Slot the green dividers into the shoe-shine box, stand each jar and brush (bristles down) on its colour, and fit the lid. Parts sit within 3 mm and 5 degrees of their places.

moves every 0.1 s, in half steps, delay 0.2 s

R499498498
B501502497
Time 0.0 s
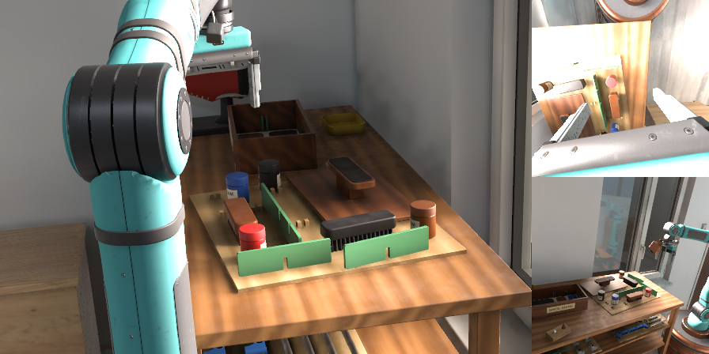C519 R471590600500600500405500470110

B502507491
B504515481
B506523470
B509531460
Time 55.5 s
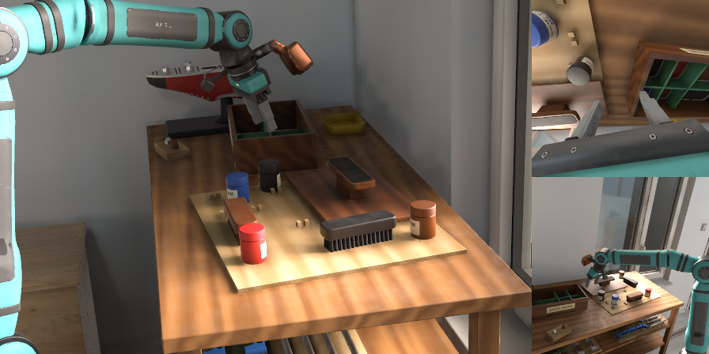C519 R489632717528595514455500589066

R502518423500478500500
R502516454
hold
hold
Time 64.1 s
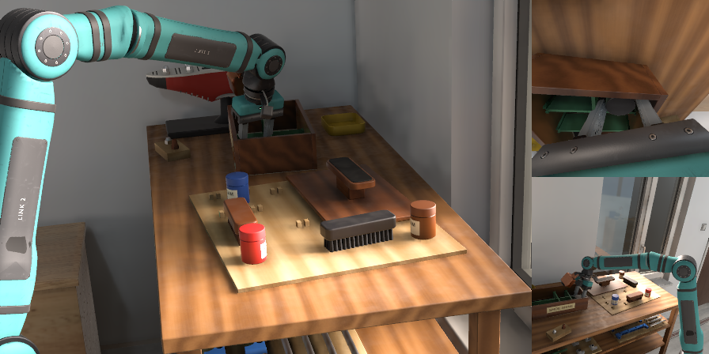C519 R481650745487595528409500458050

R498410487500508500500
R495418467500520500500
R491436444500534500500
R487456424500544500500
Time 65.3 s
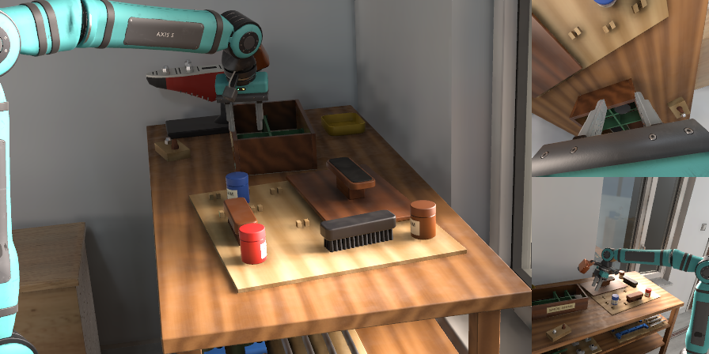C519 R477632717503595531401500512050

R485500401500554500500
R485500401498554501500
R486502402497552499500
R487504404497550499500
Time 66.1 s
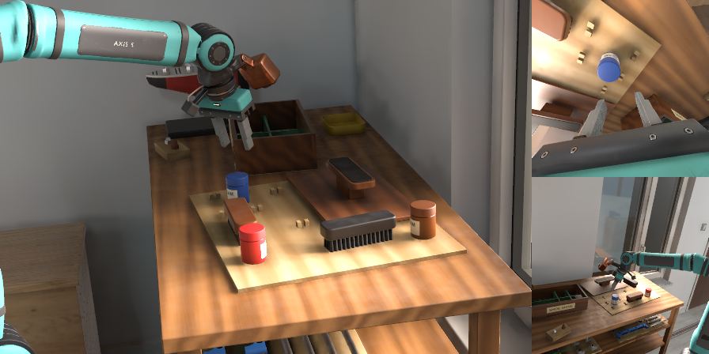C519 R473634689519595525421500561050

hold
hold
hold
hold
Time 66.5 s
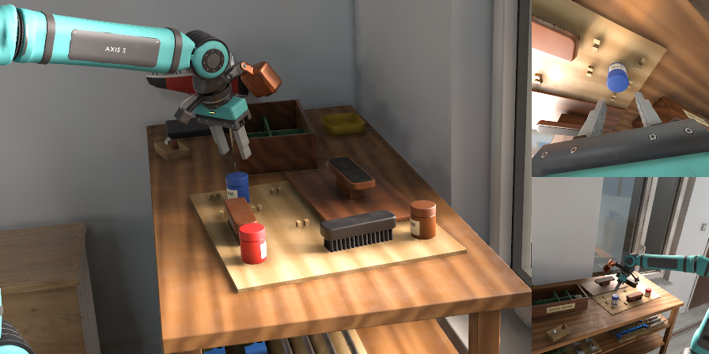C519 R473636685520595523425500566050

R497522499500500500516
R497546499
R497568499
R499572498
R499562498
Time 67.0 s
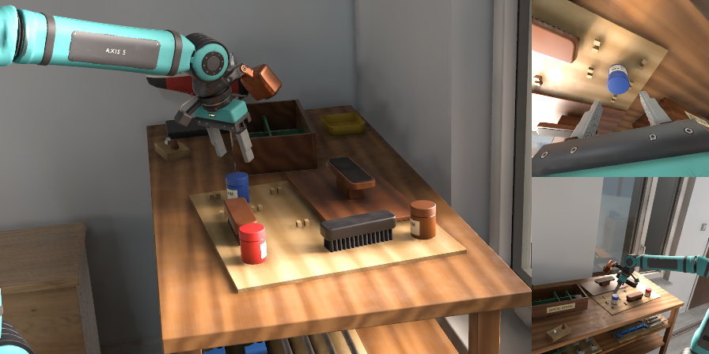C519 R472639685520595523425500566066

R499546498
hold
hold
hold
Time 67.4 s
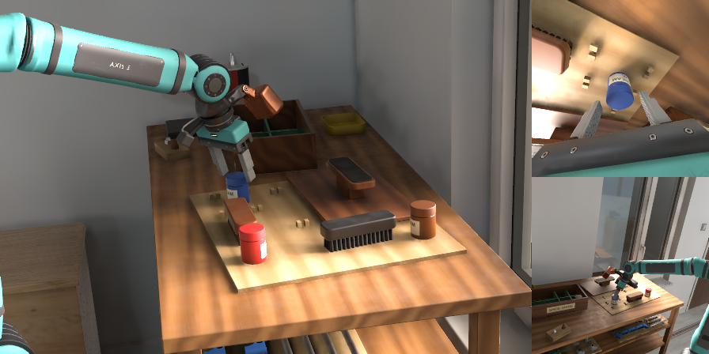C519 R472649685520595523425500566066

R497500499
hold
hold
R499498498500500500471
hold
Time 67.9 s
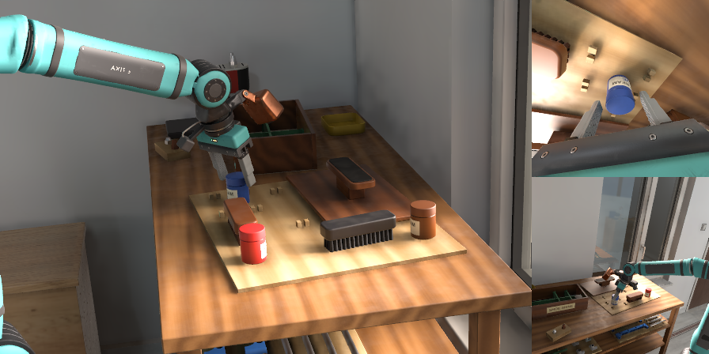C519 R472650685520595523425500566066

hold
hold
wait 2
R498474501
R498448501
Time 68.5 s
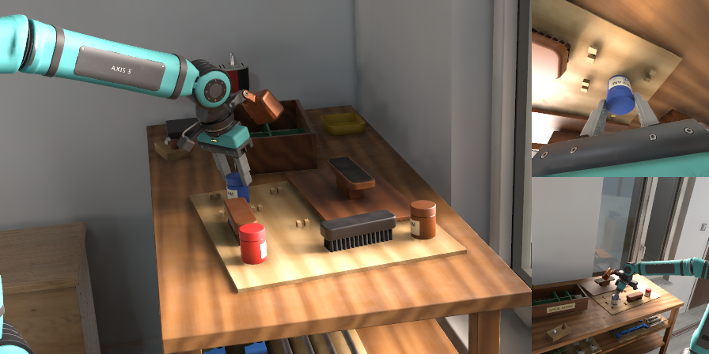C519 R472650685520595523425499566046

R498408501
R499382503501498497500
R510378520501494497500
R522390545500488500500
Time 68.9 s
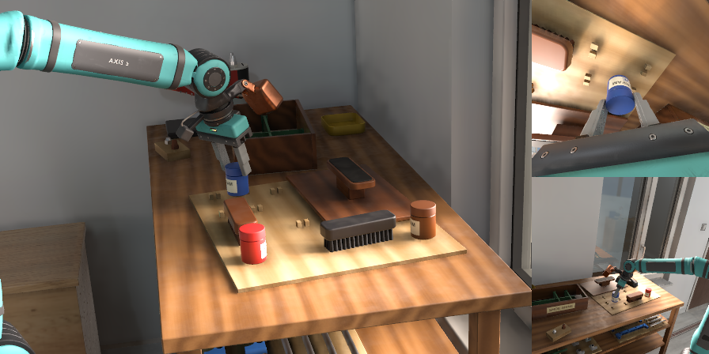C519 R472640685520595523425500566046

R540418581500482500500
R554446610500478500500
R562468632500474500500
R567482641500472500500
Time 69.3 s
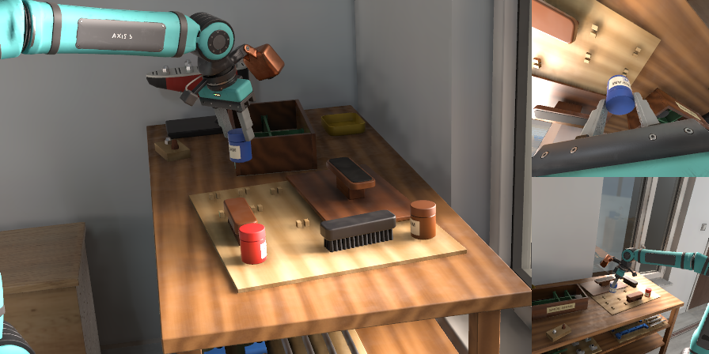C519 R477626694518595524420500561046

R568490645502472499500
R568494645502472499500
R568498645502472499500
R568500645500472500500
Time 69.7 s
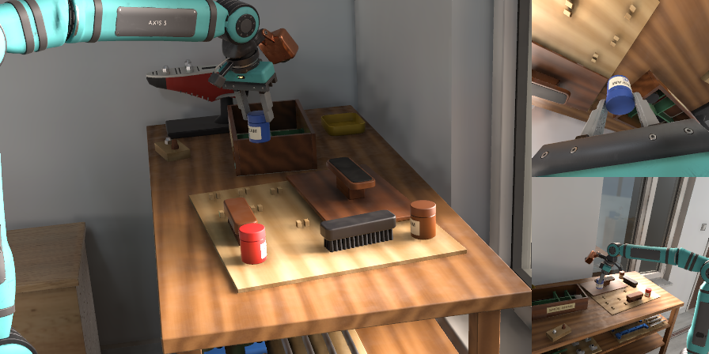C519 R488624715515595526412500548046

R566506639500472500500
R561510630502474499500
R548516603502480499500
R535518576503486501500
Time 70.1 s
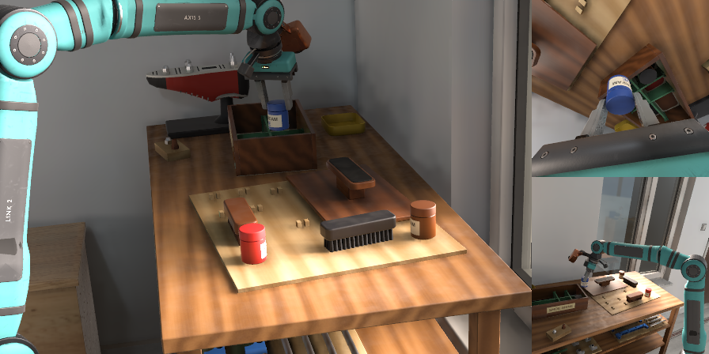C519 R499625737510596527406500535046

R519514544
hold
hold
hold
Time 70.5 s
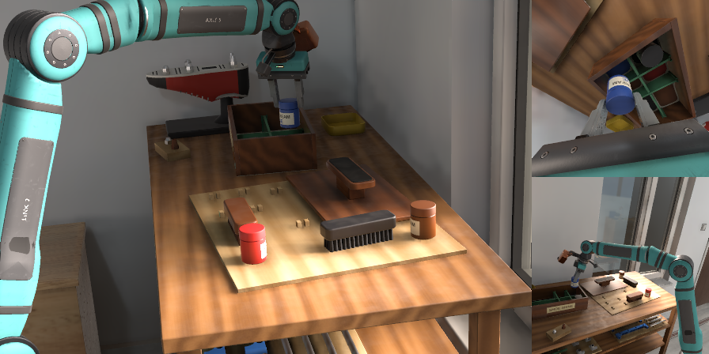C519 R504628746508595529404500529046

hold
R501518497
R501540497
R501562497
R499574498
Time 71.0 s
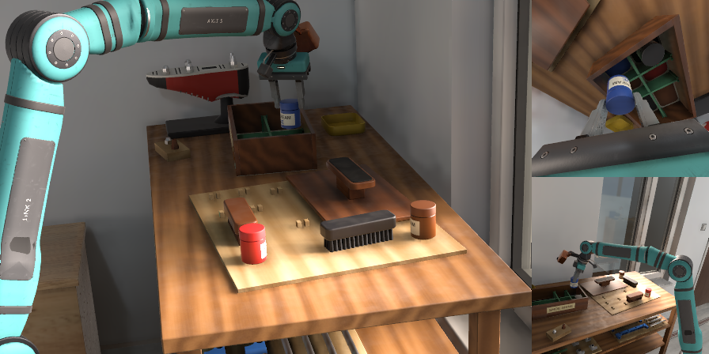C519 R504630746508595529404499529046

R499576498
R497574499
R499564498
R497552499
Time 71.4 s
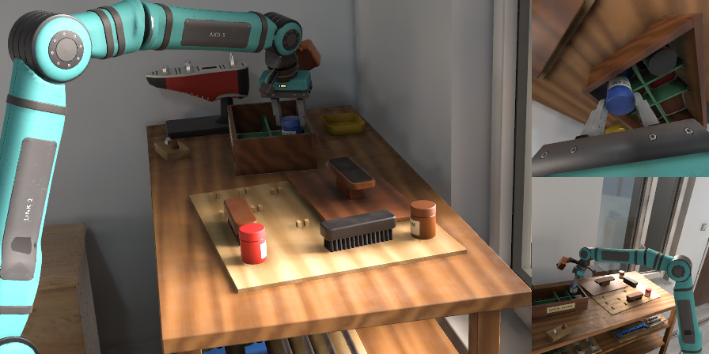C519 R504641747508595529404499529046

R499536498
R499524498
R499512498
hold
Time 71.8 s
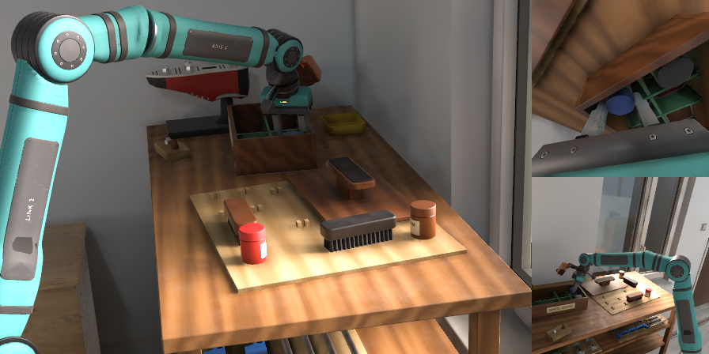C519 R504649747508595529404499529046

hold
hold
R499500498499500498510
R499500498499500498504
hold
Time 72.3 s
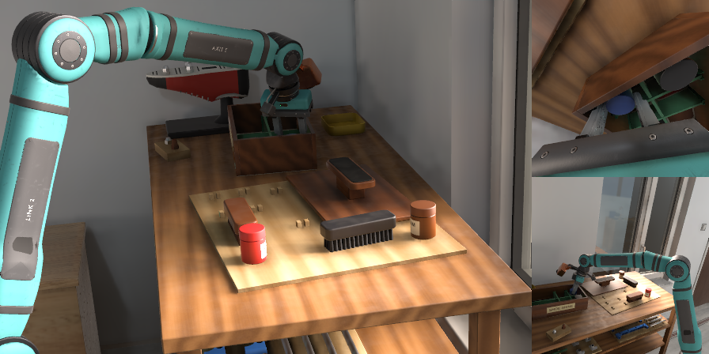C519 R504649747508595529404499529046

hold
hold
hold
R499476498
R499452498
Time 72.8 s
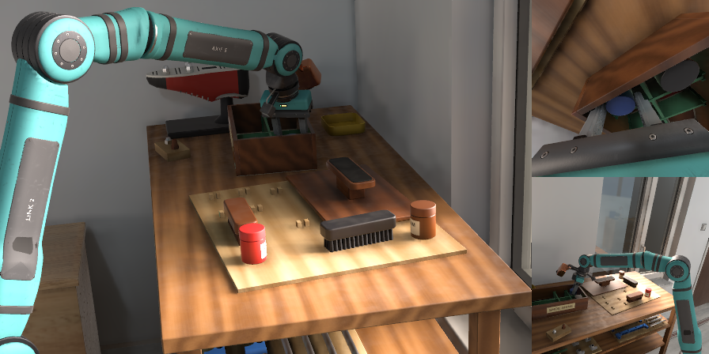C519 R504650747509595529404500529050

R501422493
R506408484
R521414452502502499500
R537432420503506501500
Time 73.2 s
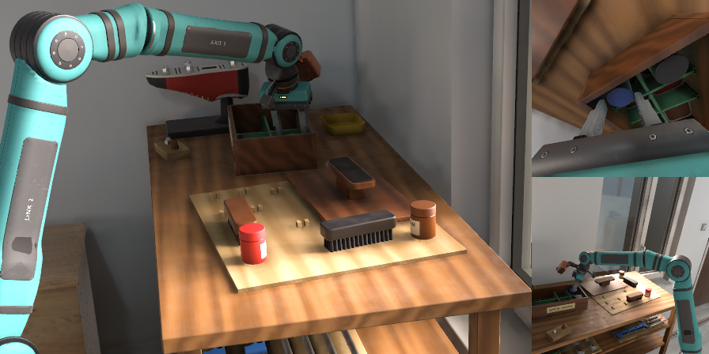C519 R504641746509595529404500529050

R552456388503508501500
R561472370502510499500
R564484362500510500500
R566490357500512500500
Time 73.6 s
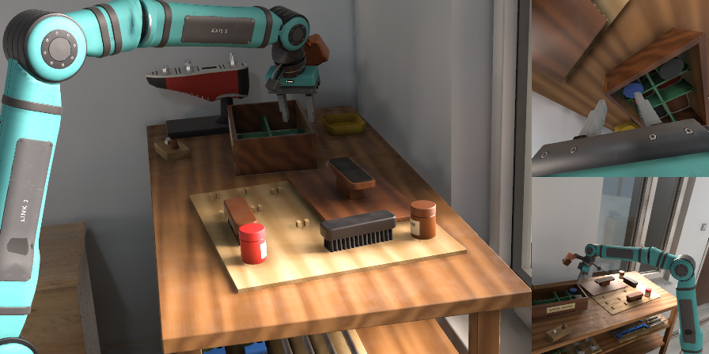C519 R511633732510595530405500532050

R566496357500512500500
R568496356502512499500
R566496357501510497500
R567498358501510497500
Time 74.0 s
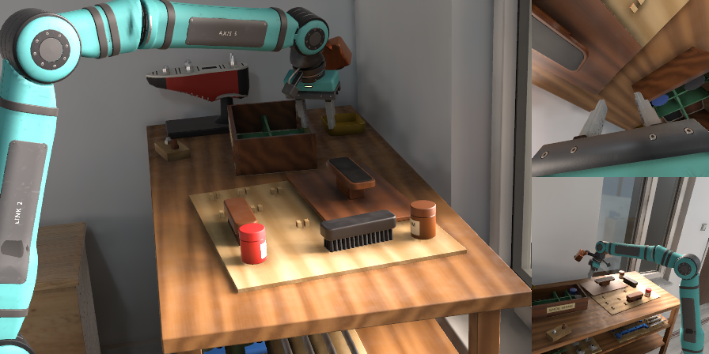C519 R520632711511595530408499538050

R567498358499510498500
R567498358500512500500
R567498358500512500500
R566498357500512500500
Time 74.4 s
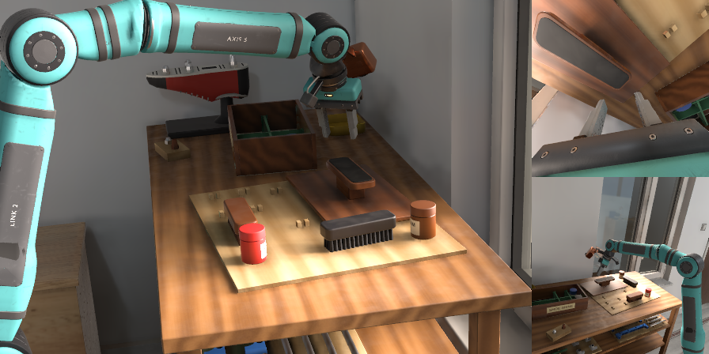C519 R531632689514595530410500543050

R566498357499510498500
R564498357499510498500
R564498357501510497500
R565496359501512497500
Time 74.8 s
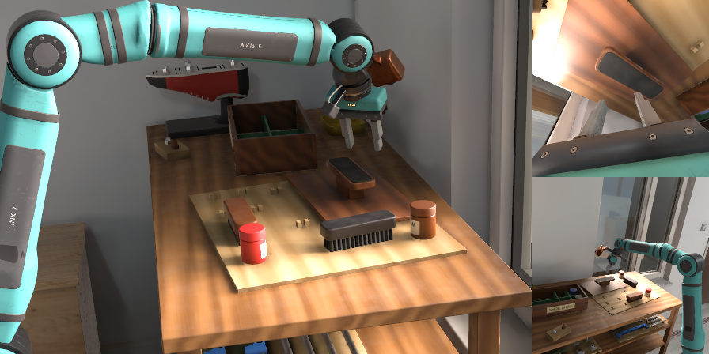C519 R541632667515594529412499548050

R567498358501512497500
R565500359499512498500
R563506365500510500500
R557508374500510500500
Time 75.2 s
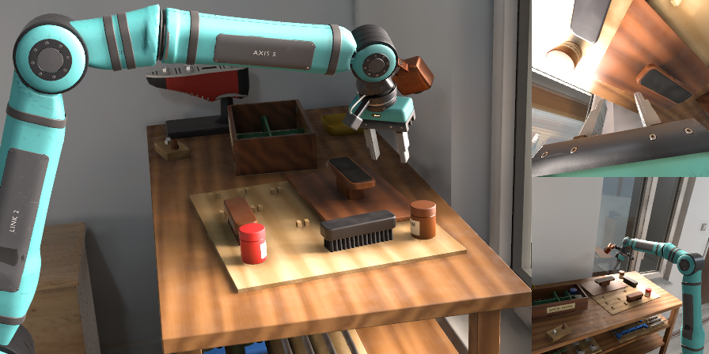C519 R550632646518594529415500553050

R546514398
R533518426
R519512457499502498500
hold
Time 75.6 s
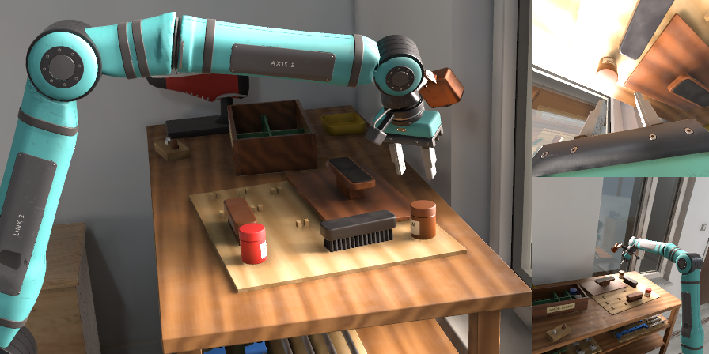C519 R558634629519594529418499557050

hold
hold
R497498499
hold
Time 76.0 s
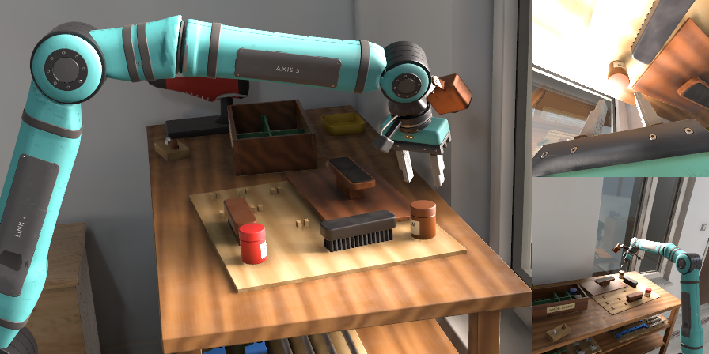C519 R560636626519594528418500557050

hold
hold
R496496502
hold
R495496503
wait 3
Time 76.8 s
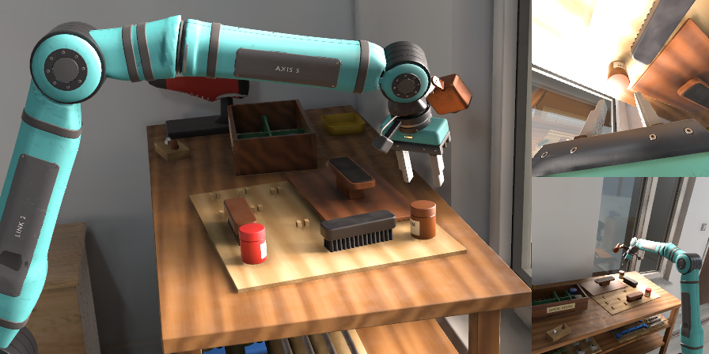C519 R559636626519594528418500557050

hold
R497522499500500500516
R496546497
R496568497
R497572499
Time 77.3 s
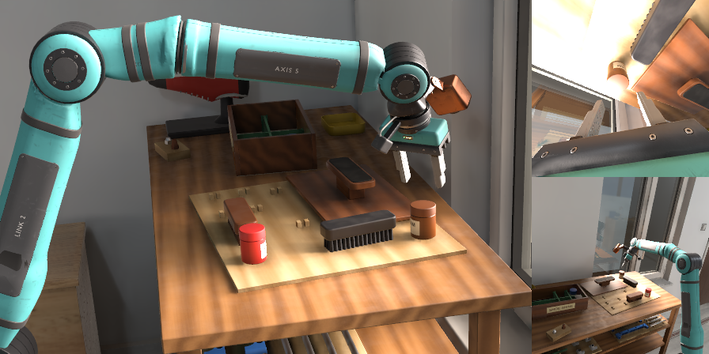C519 R559638626519594528418500557066

R496560500
R498544501
hold
R498510501
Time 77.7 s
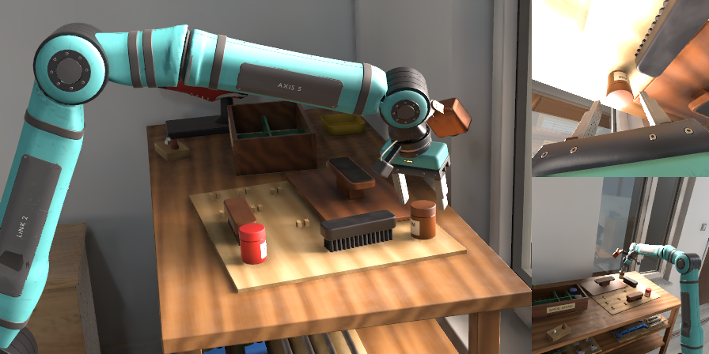C519 R559648626519594528418500557066

hold
hold
hold
R497496499500500500472
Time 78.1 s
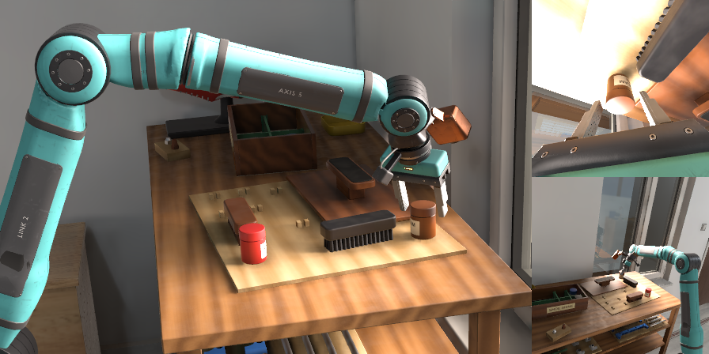C519 R559650626519594528418500557066

hold
hold
hold
hold
hold
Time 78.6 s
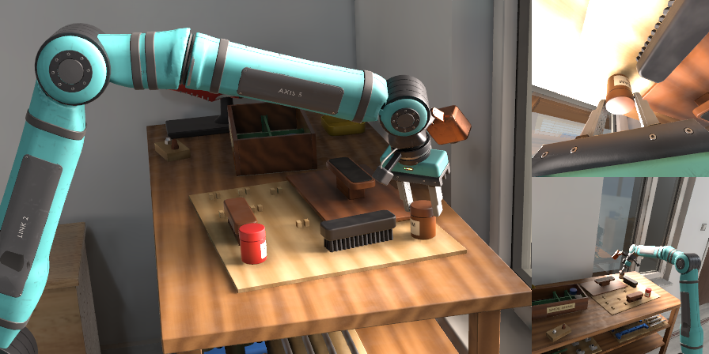C519 R559650626519594528418500557046

R496474502
R496450502500500500490
R498410501
R497384504
R489378519
R478390542
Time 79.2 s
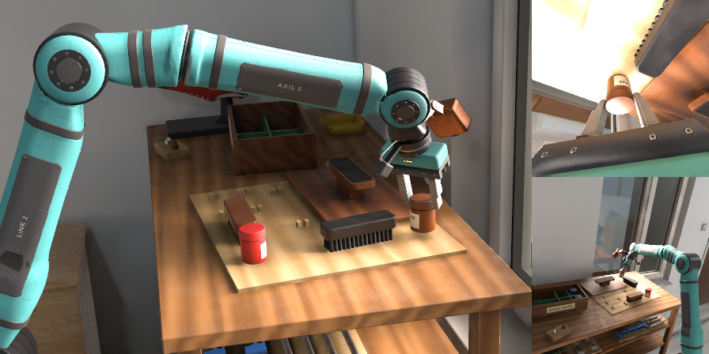C519 R559643626519594528418499557045

R464416577
R452442608
R443464630
R437478640
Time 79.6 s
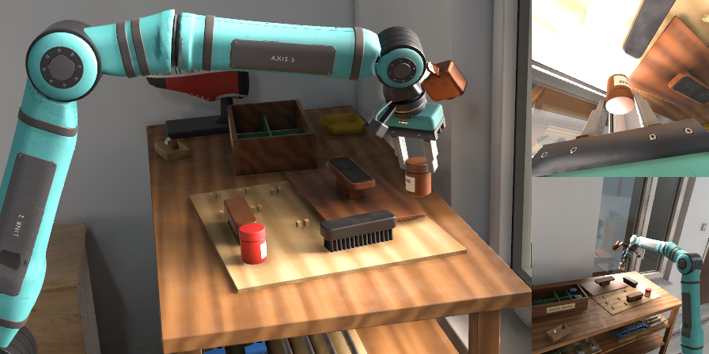C519 R556627633519594528418499557045

R437488644
R435492645
R435496645
R435496645502502499500
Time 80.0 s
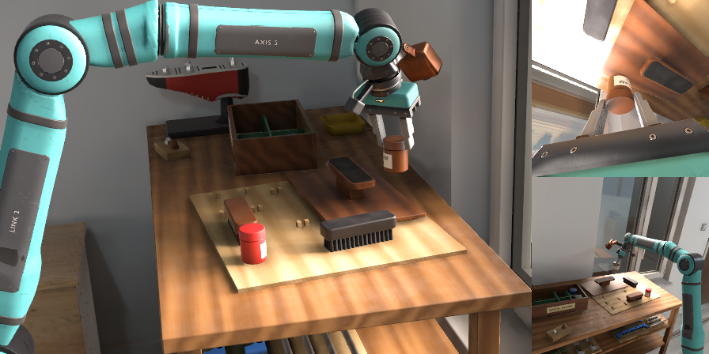C519 R548624654519594528418500557045

R433496646
R433496646
R435496645
R435496645
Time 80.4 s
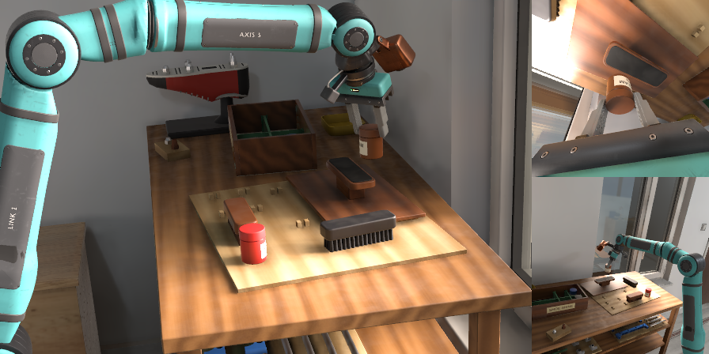C519 R539624676520594528418500558045

R435496645
R436496647
R436496647
R436496647
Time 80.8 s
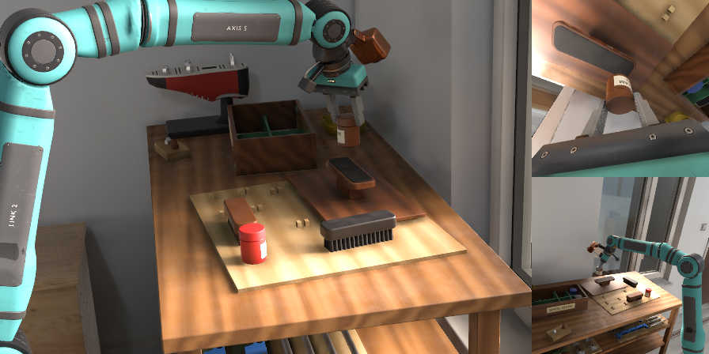C519 R530624698520594528418500558045

R435496645
R435496645
R435496645
R435496645
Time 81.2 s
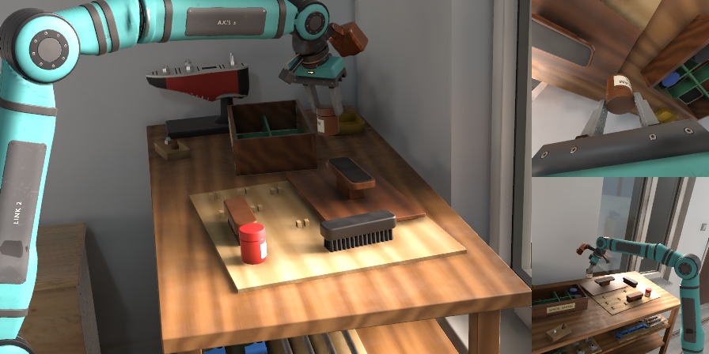C519 R521624720520594528418500558045

R435498645
R434500643500500500500
R439504639
R442508628
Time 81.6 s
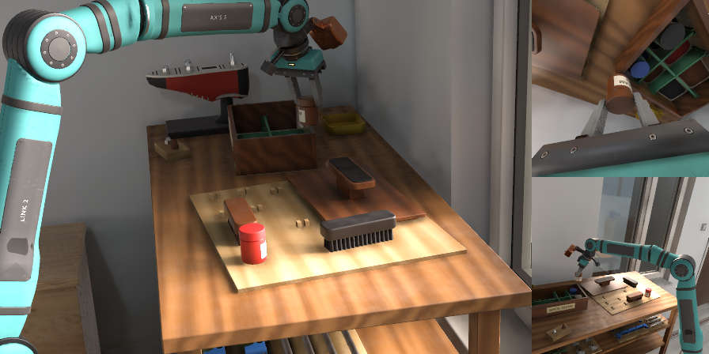C519 R512624743520594528418500558045

R454516602
R464518573
R480514541
R490506520
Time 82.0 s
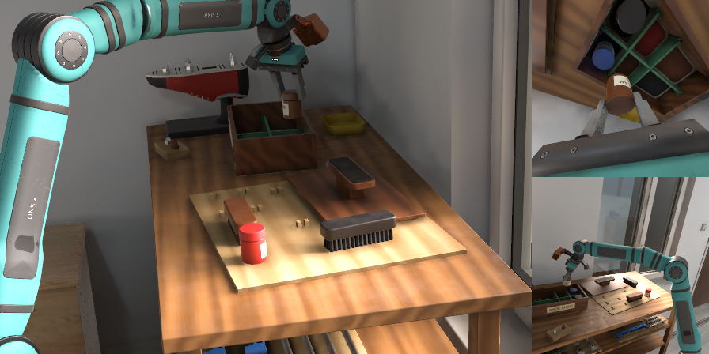C519 R504626762520594527418500558045

hold
hold
hold
hold
